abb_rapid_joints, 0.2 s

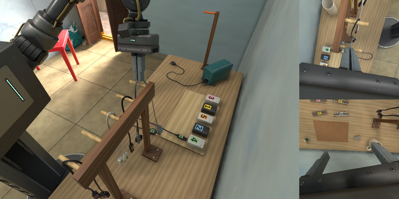R joints 152 22 -144 86 -76 56 134, 514 -321 396, 0 0 -100, 0 100 0, 110. L joints 136 29 -114 93 -62 45 -123, 541 161 364, 6 -37 -93, -95 27 -17, 2. Torso joints 644. Camera 667 -227 688, -17 67 -72, 98 21 -3
T_ROB_R: MoveAbsJ [151.8,21.5,-144.0,86.1,-75.8,56.2,133.5], vmax, fine, tool0;
T_ROB_R: g_MoveTo 110.0;
T_ROB_L: MoveAbsJ [136.0,29.3,-114.1,92.7,-61.6,45.2,-123.4], vmax, fine, tool0;
T_ROB_L: g_MoveTo 2.4;
Set_torso [644.4];

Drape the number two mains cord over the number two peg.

T_ROB_R: MoveAbsJ [151.8,21.6,-144.1,86.1,-75.8,56.2,133.5], vmax, fine, tool0;
T_ROB_L: MoveAbsJ [136.0,29.3,-114.0,92.8,-61.6,45.2,-123.3], vmax, fine, tool0;
T_ROB_L: g_MoveTo 0.0;
